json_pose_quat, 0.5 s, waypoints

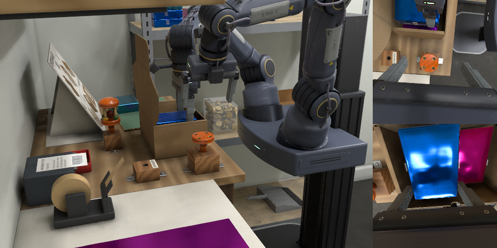R 453 131 104, 0 0 -100, 0 -100 0, 91. L 435 288 189, 0 -34 -94, -100 0 0, 110. Base. Camera 747 1219 479, -25 -91 -34, -96 27 -3
{"right": {"position": [0.453, 0.131, 0.104], "rotation": [0.000, -1.000, -0.002, -0.002], "gripper": 0.091}, "left": {"position": [0.435, 0.288, 0.189], "rotation": [0.124, 0.695, -0.697, 0.124], "gripper": 0.110}, "base": [0.000, 0.000, 0.000]}

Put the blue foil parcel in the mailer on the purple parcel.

{"right": {"position": [0.453, 0.130, 0.079], "rotation": [0.000, -1.000, -0.002, -0.001], "gripper": 0.106}, "base": [0.000, 0.000, -0.001]}
